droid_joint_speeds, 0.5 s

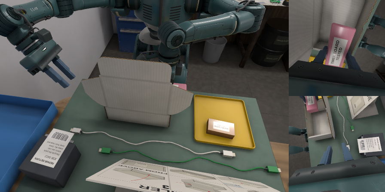R joints 101 33 -85 42 -60 94 -77, 617 -242 200, 5 54 -84, 100 0 6, 32. L joints 102 18 -94 76 -80 92 -32, 524 63 116, 1 0 -100, -100 -1 -1, 58. Torso joints 293. Base. Camera 994 70 585, -66 -12 -74, -17 99 -1

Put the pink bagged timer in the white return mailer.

[0.00, 0.00, 0.00, 0.00, 0.00, 0.00, 0.00, 0.71, -0.04, -0.49, 0.01, -0.45, -0.01, 0.00, 0.04, 0.50, 0.000, 0.000, 0.000, 0.000]
